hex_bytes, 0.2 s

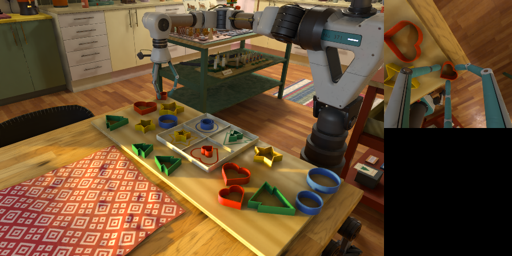R -125 468 1109, 0 100 0, 36 0 93, 45, tips 0 -29 200, 24 14 200, -26 15 200. Base. Camera 503, 0 50 87, 100 -1 0

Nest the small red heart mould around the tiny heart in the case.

803803817800800800CC68008297FD7DE7EC80080C7FA800800800800
